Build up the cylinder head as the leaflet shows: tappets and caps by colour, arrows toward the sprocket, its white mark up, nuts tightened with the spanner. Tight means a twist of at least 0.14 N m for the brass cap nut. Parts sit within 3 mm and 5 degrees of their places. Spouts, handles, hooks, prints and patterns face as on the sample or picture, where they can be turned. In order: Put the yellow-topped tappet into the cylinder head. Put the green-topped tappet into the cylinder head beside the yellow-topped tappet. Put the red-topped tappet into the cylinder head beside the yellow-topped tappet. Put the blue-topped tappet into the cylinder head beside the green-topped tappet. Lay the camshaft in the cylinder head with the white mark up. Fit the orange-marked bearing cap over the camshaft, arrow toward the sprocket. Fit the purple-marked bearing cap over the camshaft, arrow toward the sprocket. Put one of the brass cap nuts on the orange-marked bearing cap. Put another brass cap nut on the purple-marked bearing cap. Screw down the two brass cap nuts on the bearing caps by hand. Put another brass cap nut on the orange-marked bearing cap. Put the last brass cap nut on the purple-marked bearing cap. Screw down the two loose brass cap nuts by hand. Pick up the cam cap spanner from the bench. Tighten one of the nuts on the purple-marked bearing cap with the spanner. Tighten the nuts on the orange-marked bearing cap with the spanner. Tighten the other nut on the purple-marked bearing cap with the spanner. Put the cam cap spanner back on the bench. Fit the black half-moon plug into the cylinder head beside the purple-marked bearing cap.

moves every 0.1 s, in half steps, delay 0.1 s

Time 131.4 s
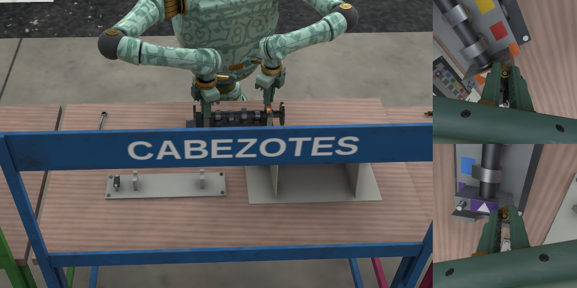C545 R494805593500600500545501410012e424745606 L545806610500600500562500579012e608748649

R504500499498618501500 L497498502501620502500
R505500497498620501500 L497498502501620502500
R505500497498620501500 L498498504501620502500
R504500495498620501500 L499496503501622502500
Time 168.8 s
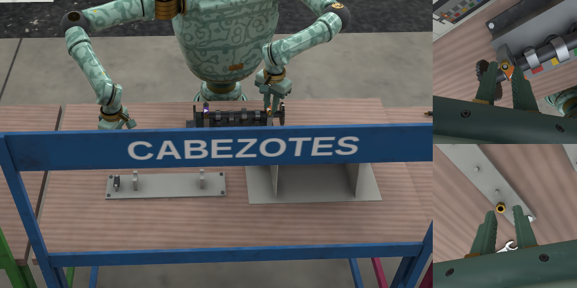C545 R421828581500600500460500408023e388751641 L546802596500600500423500564020e600745646

R499504503500490500500
R502512506500480500500
R501522509500470500500
R501530512499466498500
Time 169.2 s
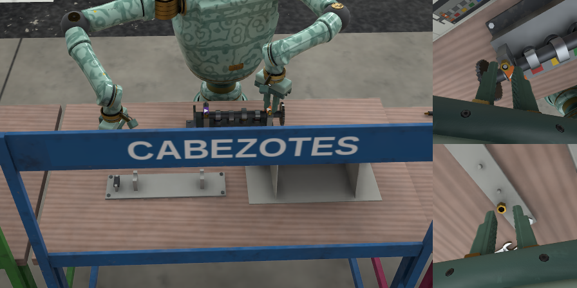C545 R421830582500600500469500405023e388752641 L546802596500600500423500564020e600745646

R499532510499474498500
R501528504500488500500
R500516500
R500506500498500501486
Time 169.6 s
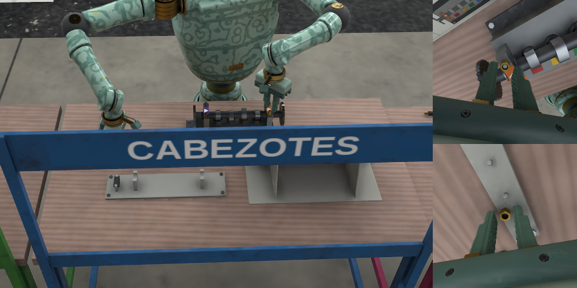C545 R421837583500600500484500401023e388752641 L546802596500600500423500564020e600745646

hold
R498500501500500500500
hold
hold
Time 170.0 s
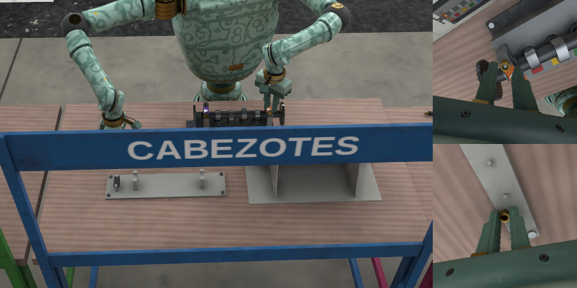C545 R421837583500600500484500401013e388753641 L546802596500600500423500564020e600745646

R500500500500500500496
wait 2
R500484500 L498508501500502500500
R503466501 L498516501500506500500
R513442506500490500500 L498522501
R528426510500476500500 L501520502
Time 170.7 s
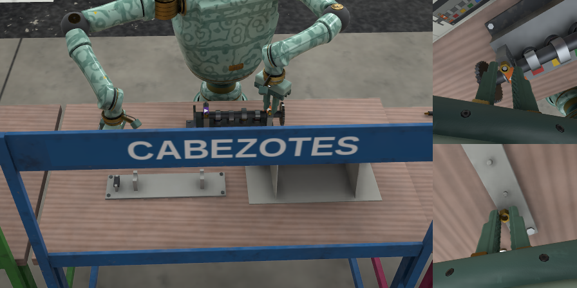C545 R421833583500600500484500401013e388752642 L546804596500600500425500566020e600746646

R554420517502456499500 L501512502
R579422525502438499500 L501504502500500500489
R594430529502426499500 L500500500
R600436532502418499500
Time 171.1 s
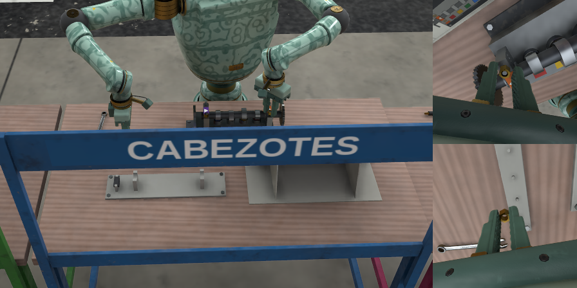C545 R431818586500600499514499401013e387750643 L546806596500600500425500566012e600748646

R600446532502416499500
R602452531502416499500e533488442
R602460531502418499500
R602462531502418499500
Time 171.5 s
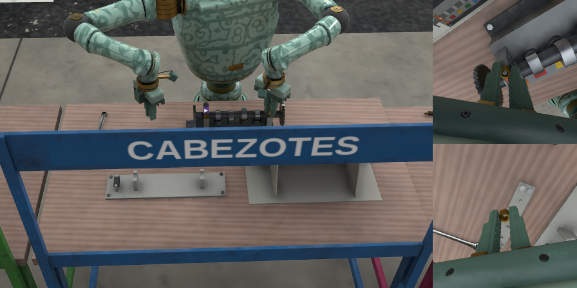C545 R452806593500600500567500426013e393749633 L546806596500600500425500566012e600748646

R601468533502418499500
R601472533501416497500
R600480532501418497500
R596488530502422499500
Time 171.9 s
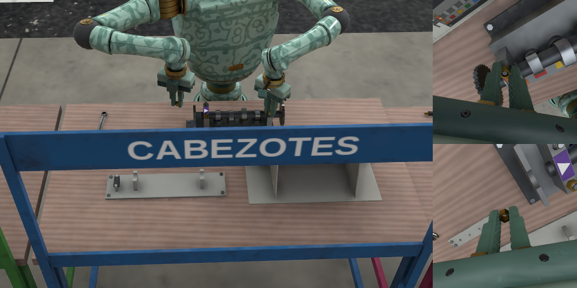C545 R474799600499600500597500478013e404746620 L546806596500600500425500566012e600748646

R584498526502432499500
R568510522501444497500
R544520516501464497500
R524522508499480498500
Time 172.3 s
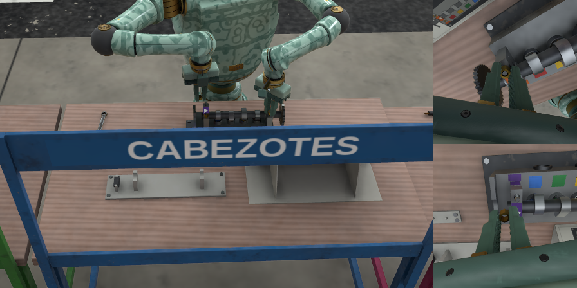C545 R490798605499600500597501524013e420744609 L546806596500600500425500566012e600748646

R509516503
R501506502500498500500
hold
hold
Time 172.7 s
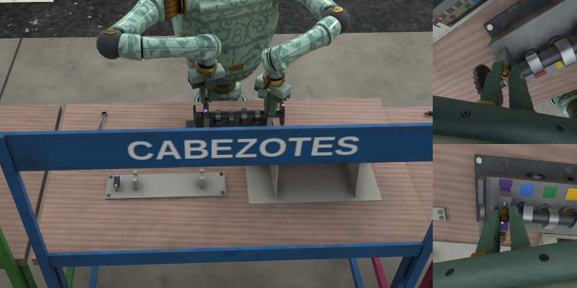C545 R495802606500600500593500537013e423745607 L546806596500600500425500566012e600748646

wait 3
R499502503
R499506506
R499508506
R499508503
R501510502
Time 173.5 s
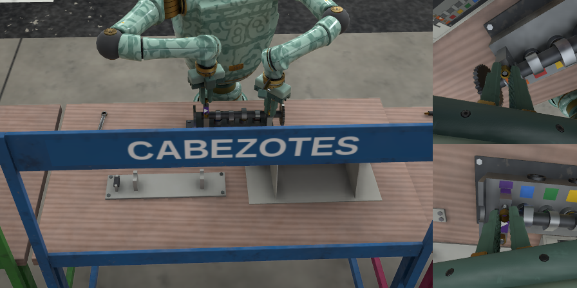C545 R495803607500600500593500537013e423745607 L546806596500600500425500566012e600748646

R501510502
R500498500
R498498501
hold
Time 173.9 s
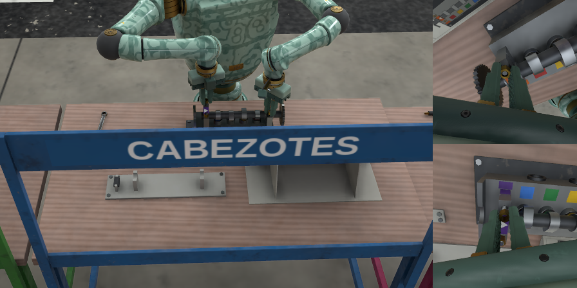C545 R495803607500600500593500537013e423746607 L546806596500600500425500566012e600748646

hold
hold
R500500500
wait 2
R501498502
hold
R502502499
R500504500
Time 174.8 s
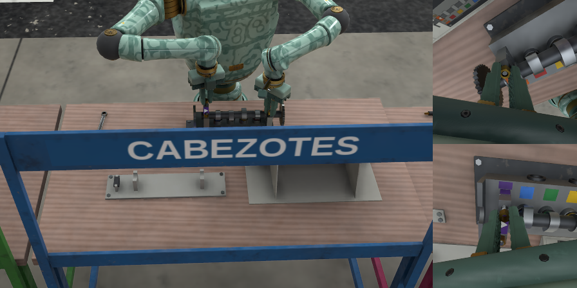C545 R495803607500600500593500537013e423746607 L546806596500600500425500566012e600748646

R498502504
R498504504
R498504501
hold
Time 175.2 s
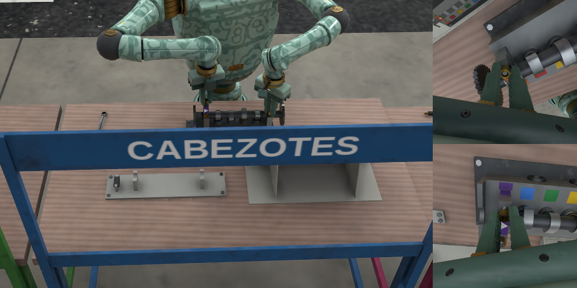C545 R495804607500600500593500537013e423746607 L546806596500600500425500566012e600748646

R502500499
R500500500
hold
R499500498
hold
R502504499
R500508500
R500510500
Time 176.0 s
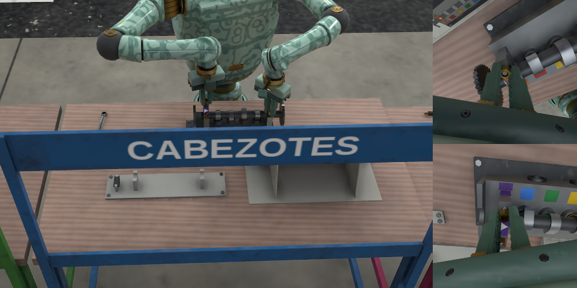C545 R495804607500600500593500537013e423746607 L546806596500600500425500566012e600748646

R500508500
R501506497
hold
R500500500 L500500500
hold
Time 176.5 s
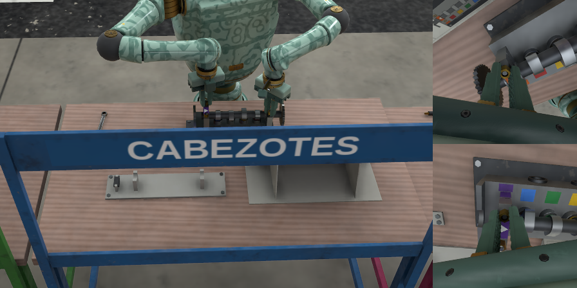C545 R495806607500600500593500537013e423747607 L546806596500600500425500566012e600748646

hold
hold
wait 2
R501500497500548500500 L500500500500548500500
R501500497498596501500 L500500500500596500500
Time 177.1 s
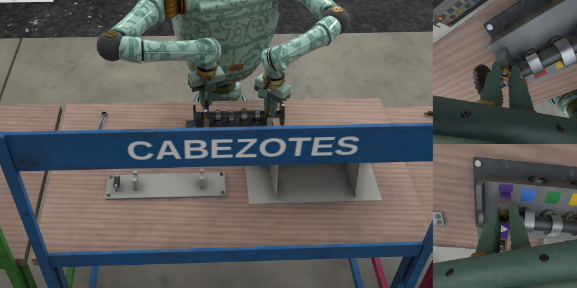C545 R495806607500600500593500537013e423747607 L546806596500600500425500566012e600748646

R501500497498618501500 L500500500500618500500
R502500499498620501500 L500500500498620501500
R502500499499618503500 L500500500498618501500
R502500499499620503500 L500500500500620500500
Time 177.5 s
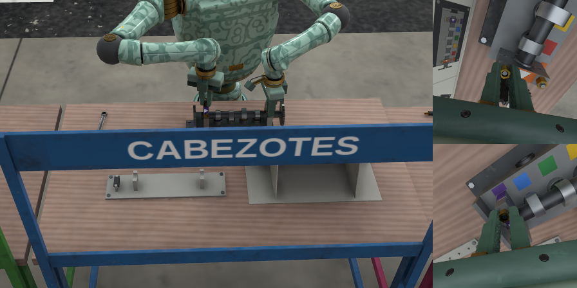C545 R494806607500600500593500462013e422751607 L546807596500600500493500600012e600744646

R503500498498620504500 L500500500500618500500
R503500498498622504500 L499500498498618501500
R503500498499622503500 L499500498498620501500
R503500498499620503500 L497500499500620500500
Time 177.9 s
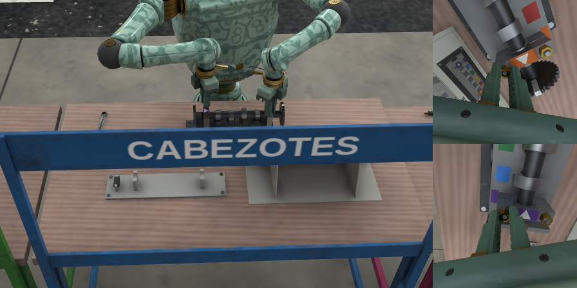C545 R494806608500600500530500405013e422755607 L546807596500600500571500570012e599741646

R505500497499620503500e507532500 L497498499500620500500
R505500497499620503500 L500498500499618503500
R504500495498622501500 L500498500499620503500
R504500495498620501500 L500498500498620501500
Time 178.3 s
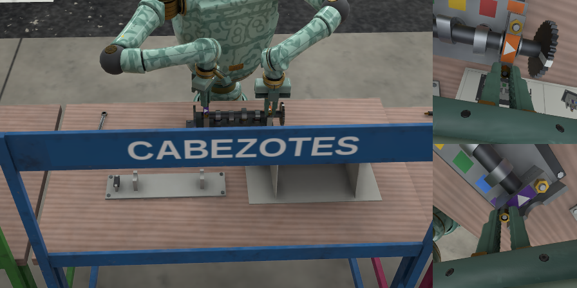C545 R494806608499600501447500415013e423761607 L546807596500600500600500490012e598738646

R504500495498620501500 L497498499500618500500
R504500495498620501500 L497498499500618500500
R503500493497620502500e504514502 L498498501499618503500
R503500493497622502500e504504499 L500498500499620503500
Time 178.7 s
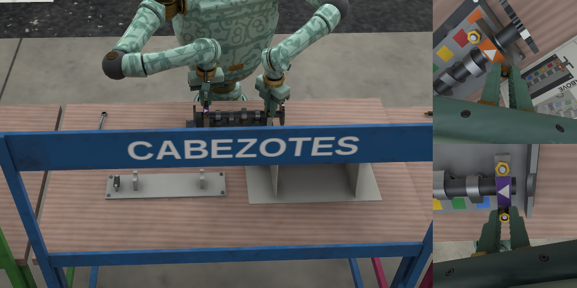C545 R494806608500600501401500486013e424767608 L546807596500600500557500418012e597736646

R501500494498622504500e502500499 L500498500498620501500
R501500494498620504500e503498498 L499498498500620500500
R501500494498620504500e501492497 L499498498500620500500
R499500496498620504500 L499498498499618503500
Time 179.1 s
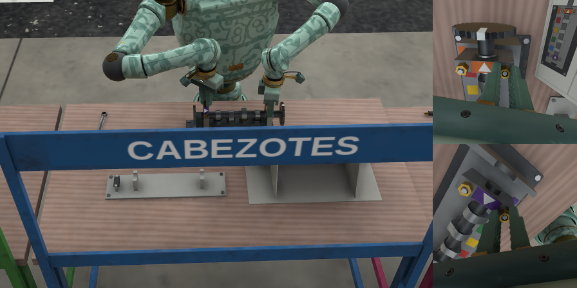C545 R495806608501600501419500559013e424768609 L546807596500600500484500401012e597734646

R499500496499622506500e503502498 L499498498499620503500
R499500496499614506500 L499498498498612501500
R499500496499572503500 L499498498498570501500
L499498498500528500500
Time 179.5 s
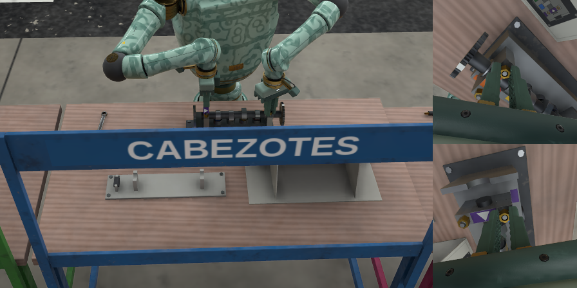C545 R495806608501600500492500600013e424769609 L546807597500600501415501448012e596733646

R501500497501506502500
hold
hold
R500500500500500500500 L500500500500500500500
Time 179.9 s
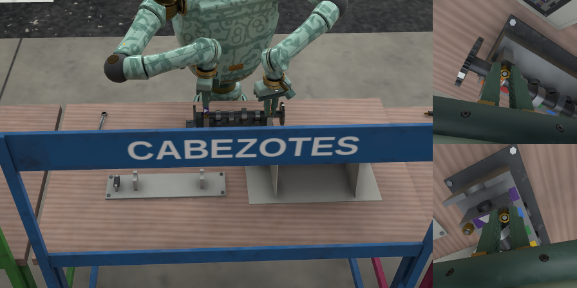C545 R495806608500600500514500599013e425770609 L546807597501600501405501468012e596733646

hold
hold
hold
R500500500500500500510 L500500500500500500508
R500500500500500500507
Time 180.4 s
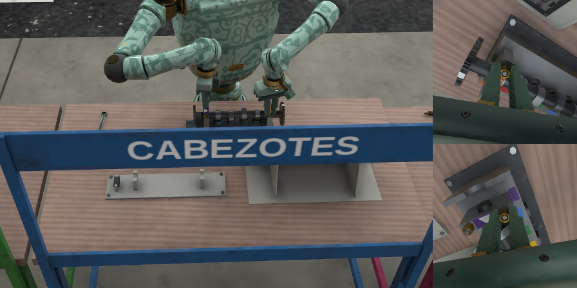C545 R495806608500600500514500599013e425770609 L546807597501600501405501468012e596733646

hold
hold
R498498501500496500500 L498498501500496500500
R500498500500460500500 L498498501498460501500
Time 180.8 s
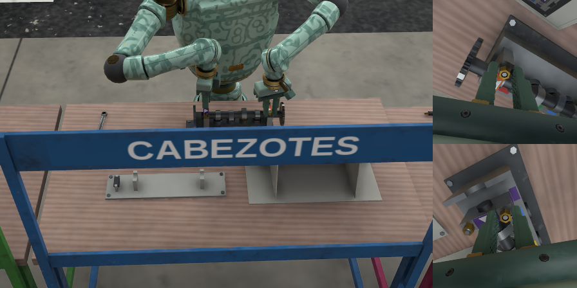C545 R495806607500600500514500599020e425770609 L546807596501600501405501468020e596733646

R499500498500414500500 L498498501498414501500
R499500498501388497500 L500498500500386500500
R500498500501382497500 L500498500502382499500
R500496500501380497500 L498500501500380500500
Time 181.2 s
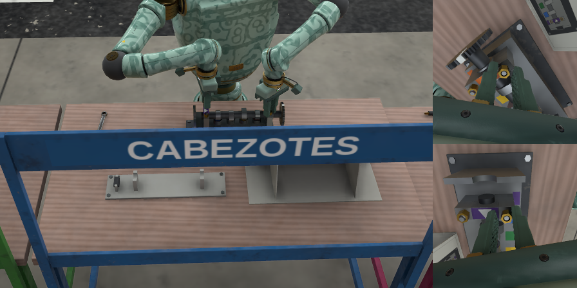C545 R495806607500600500464500593020e424766608 L546807596500600500433500426020e596733646

R500498500499382498500 L501500502500382500500
R499498503499382498500 L501500502500380500500
R499498503502380499500 L500498500500378500500
R498498501502380499500 L498498501500378500500
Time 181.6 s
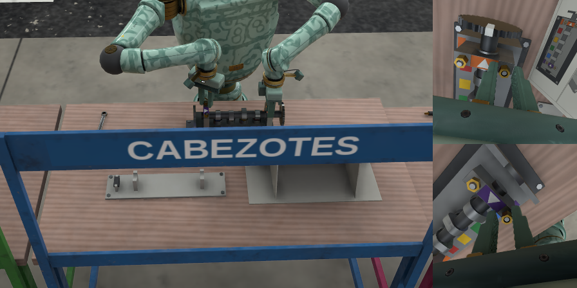C545 R495806607500600500406500533020e423760607 L546807596500600500514500401020e597735646

R500498500501382497500 L501498502500382500500
R500498500501382497500 L501500502500382500500
R500498500501380497500 L500500500500380500500
R500498500501380497500 L498500501502380499500
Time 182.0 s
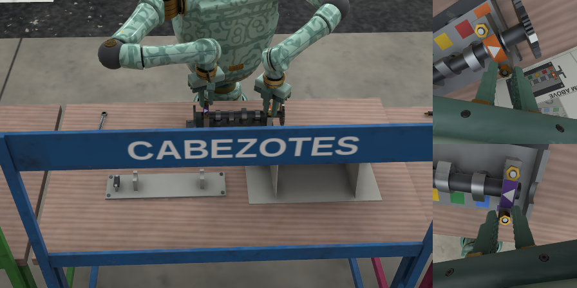C545 R495806607500600500414500448020e422754607 L546807596500600500585500447020e598736646

R500498500499380498500 L501498502502380499500e504516499
R500498500499382498500 L501498502500382500500
R499498503502380499500 L501500502500380500500
R499496503502382499500 L498498501500382500500
